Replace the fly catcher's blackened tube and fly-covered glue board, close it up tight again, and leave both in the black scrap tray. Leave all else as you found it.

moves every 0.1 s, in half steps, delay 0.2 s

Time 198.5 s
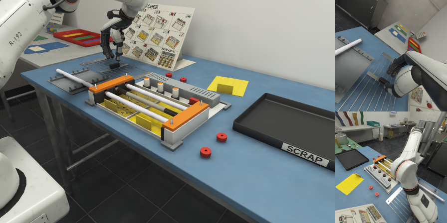C531 R438577513497600503423496564039t522536676i534596678m510596678r486559585l469557576e434506396

R520464411m500501500l501498504
R525482400r500500502l501500502
R524494398
R524498398r500500501
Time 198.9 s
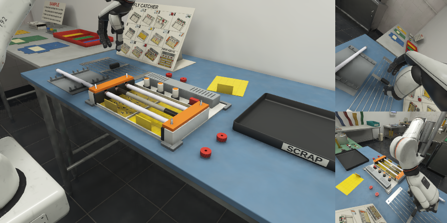C531 R442563500498600504424496564052t522530676i534603678m509603678r486557593l470555583e433491384

R524498398t499501500l500500501
R525498397496500500500
R524500398
R523500396
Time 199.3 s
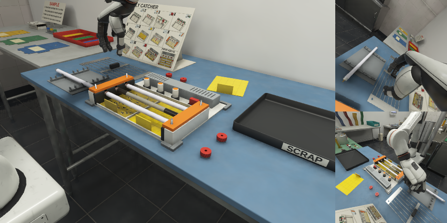C531 R447563478498600505424495564052t522529676i534603678m509603678r486557594l470555584e431477368

R524500398
R525508400
R522520408
R514542438
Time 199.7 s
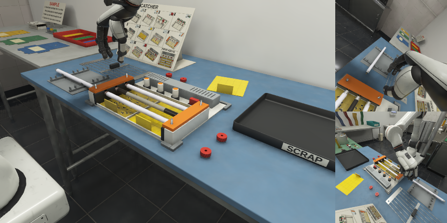C531 R452563456498600504424495565051t521530676i534603678m509603678r486557594l470555585e428469354

R506562469
R501560490
R500544496
R499526498
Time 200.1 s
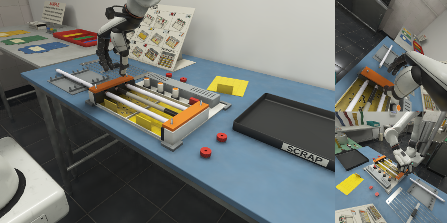C531 R455571442498600504424496565051t521530676i534603678m509603678r486557594l470555585e428467348

R499520498
R499510498
hold
hold
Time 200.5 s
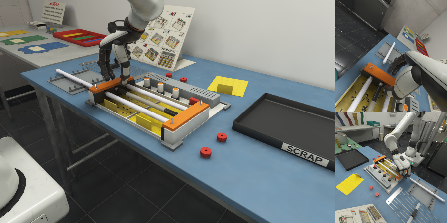C531 R455579442497600502424497565051t521530676i534603678m509603678r486557594l470555585e430469351

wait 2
R501498497t500505500i500494500m500495500
Rt500511500i500489500m500489500
Rt500511500i500488500m500488500
Rt500510500i500494500m500494500
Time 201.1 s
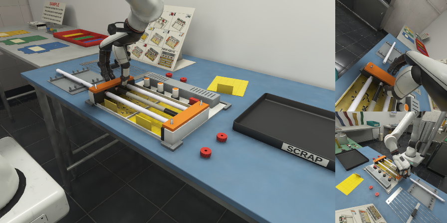C531 R455580442498600502424497565049t521531676i534601678m509602678r486557594l470555585e430469351

Rt500499500i499498500m500499500
Rt501505498i499496498m500497498r500500498l501500498
Rt501511496i499492497m500494497r500500496l501501496
Rt502516496i499491497m500492497r500500496
Rr500500496l501501496
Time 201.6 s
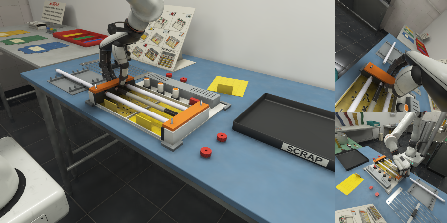C531 R455579442497600502424497565033t521539677i534593679m509594678r486557594l470555584e430469351

Ri499491498r500500496l501501496
R501496497r500501496
R501492497r500501496l500501497
R499486498r500501496l500501497
